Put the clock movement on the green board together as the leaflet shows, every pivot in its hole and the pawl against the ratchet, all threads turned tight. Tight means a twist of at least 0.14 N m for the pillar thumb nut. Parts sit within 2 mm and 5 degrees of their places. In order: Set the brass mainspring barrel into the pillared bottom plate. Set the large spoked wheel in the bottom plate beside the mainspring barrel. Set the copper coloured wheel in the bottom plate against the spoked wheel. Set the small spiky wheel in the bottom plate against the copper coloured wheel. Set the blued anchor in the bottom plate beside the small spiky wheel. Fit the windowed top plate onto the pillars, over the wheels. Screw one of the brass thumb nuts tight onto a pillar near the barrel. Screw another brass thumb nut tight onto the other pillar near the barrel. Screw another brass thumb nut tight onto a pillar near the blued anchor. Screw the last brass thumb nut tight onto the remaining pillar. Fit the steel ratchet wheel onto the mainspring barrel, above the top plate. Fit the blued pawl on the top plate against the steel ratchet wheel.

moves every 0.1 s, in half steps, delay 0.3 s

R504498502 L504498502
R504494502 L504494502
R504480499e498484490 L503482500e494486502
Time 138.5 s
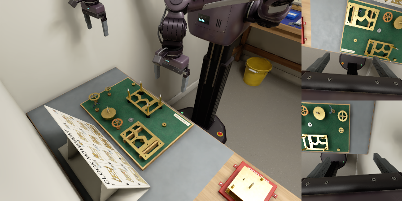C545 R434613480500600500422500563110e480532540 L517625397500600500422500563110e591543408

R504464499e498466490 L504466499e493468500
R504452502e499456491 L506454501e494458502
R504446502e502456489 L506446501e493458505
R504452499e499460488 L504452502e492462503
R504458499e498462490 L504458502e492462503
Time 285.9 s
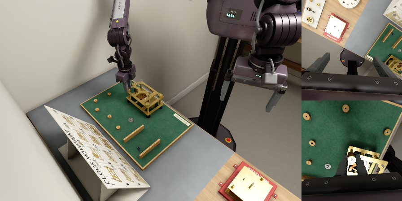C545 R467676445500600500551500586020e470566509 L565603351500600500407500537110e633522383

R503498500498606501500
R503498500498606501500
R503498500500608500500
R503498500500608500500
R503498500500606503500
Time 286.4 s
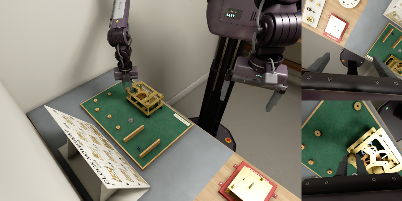C545 R467676446500600500600500503020e470566509 L565603351500600500407500537110e633522383

R503498500498606501500
R503498500500602500500
R501498502500576500500
R501498502500550500500
R501498502500538500500
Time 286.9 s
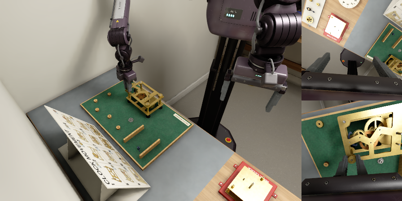C545 R468676445500600500554500416020e470566509 L565603351500600500407500537110e633522383

R501498502500536500500
R501496502501536502500
R501496502501540502500
R501496502498564501500
R501496502498586501500
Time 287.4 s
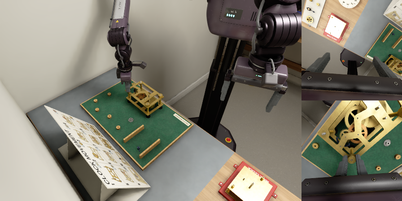C545 R468676445500600500504500400020e470566508 L565603351500600500407500537110e633522383

R501496502500574500500
R501496502500550500500
R501496502501538502500
R501496502501536502500
R501496502498534501500
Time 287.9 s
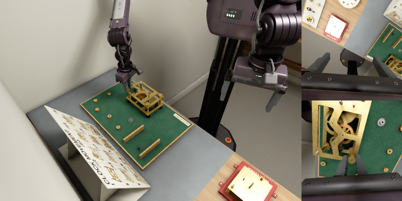C545 R468676445500600500447500415020e470566509 L565603351500600500407500537110e633522383

R501496502498540501500
R502496503500566500500
R502496503500592500500
R502496503500604500500
R502496503500606500500
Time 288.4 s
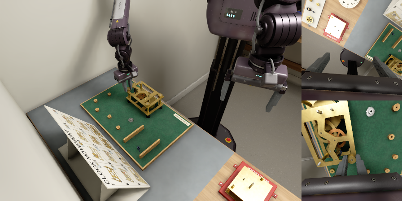C545 R468676445500600500420500441020e470567509 L565603351500600500407500537110e633522383

R502496503500606500500
R502496503500602500500
R504496502501578502500
R504496502501550502500
R504496502500536500500
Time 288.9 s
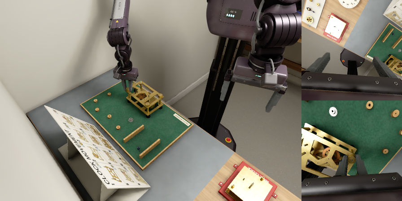C545 R467676445500600500402500522020e470567509 L565603351500600500407500537110e633522383

R504496502500534500500
R504496502500536500500
R504496502500536500500
R504496502500534500500
R504496502498534501500
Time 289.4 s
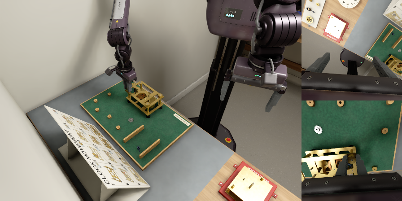C545 R467676445500600500434500575020e470567509 L565603351500600500407500537110e633522383

R504496502498536501500
R504496502500536500500
R504496502500534500500
R504496502500532500500
R504496502500520500500
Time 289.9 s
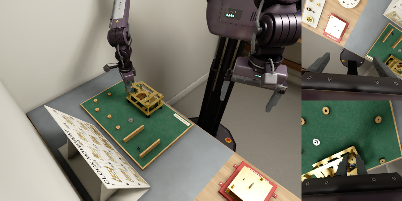C545 R467676445499600500464500593020e470566509 L565603351500600500407500537110e633522383

hold
hold
R504496502500500500510
R504496502500500500506
hold
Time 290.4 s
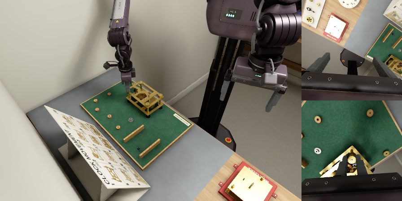C545 R467676445499600500486500599020e470567509 L565603351500600500407500537110e633522383

hold
hold
hold
R500500500500492500500
R503500500500454500500
R503498500500414500500
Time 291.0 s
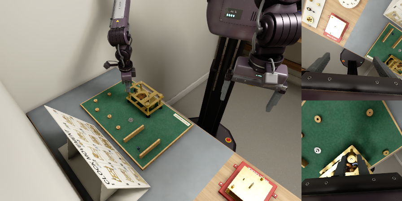C545 R468676446499600500486500599026e470566509 L566603351500600500407500537110e633522383

R503496500500396500500
R502498503501394502500
R502498503501394502500
R503498500500394500500
R503498500500394500500
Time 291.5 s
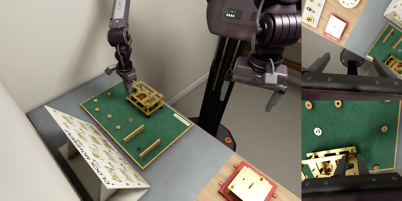C545 R468676445500600500428500570026e470567509 L565603351500600500407500537110e633522383

R501498502500394500500
R503498500501392502500
R504498502501392502500
R504498502500394500500
R501498502500394500500
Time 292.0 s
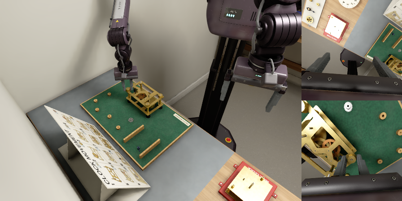C545 R467676445500600500401500485026e470567509 L565603351500600500407500537110e633522383

R501498502501394502500
R503498500501394502500
R503498500500394500500
R503498500500392500500
R504498502500394500500
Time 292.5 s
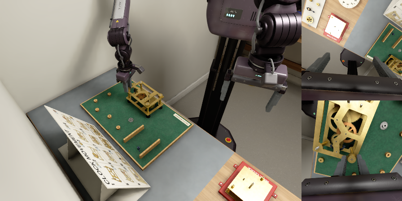C545 R467676446499600500462500408026e470567509 L565603351500600500407500537110e633522383

R504498502500394500500
R501498502501394502500
R501498502501392502500
R503498500500392500500
R503498500500394500500
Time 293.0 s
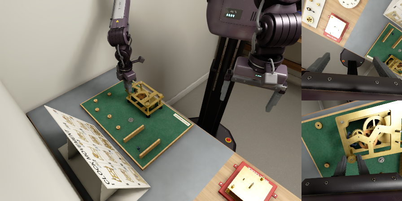C545 R468676445500600500567500426026e470567509 L565603351500600500407500537110e633522383

R503498500500394500500
R504498502500394500500
R504498502500394500500
R501498502501392502500
R501498502501392502500
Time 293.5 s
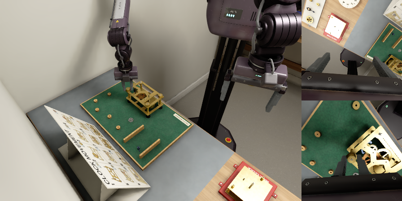C545 R468676445500600500598500520026e470567509 L565603351500600500407500537110e633522383

R504498502502402499500
R504498502502440499500
R503498500500480500500
hold
hold
